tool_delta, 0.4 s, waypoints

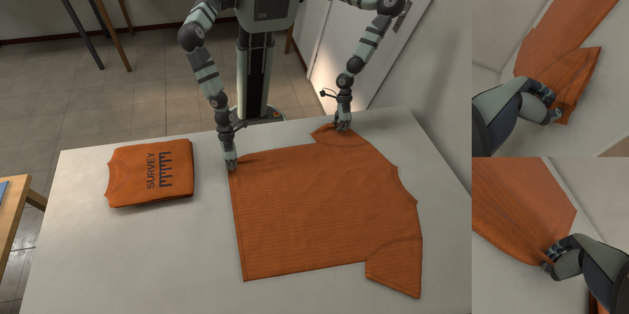R -27 909 551, 1 100 -1, 16 -1 -99, 10, tips 14 32 101, 17 53 104, 3 57 104, -10 57 102. L 446 908 742, -1 100 0, -17 0 99, 18, tips 13 -25 104, 17 -54 104, 4 -56 104, -10 -56 102. Base. Camera 1701, -1 84 54, 100 2 0

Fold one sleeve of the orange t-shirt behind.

R499499504500500500490t500504500i500496499m500495500r500494500 L500502504499500500513t500507501i500493501m500497501r500497500 B500500500
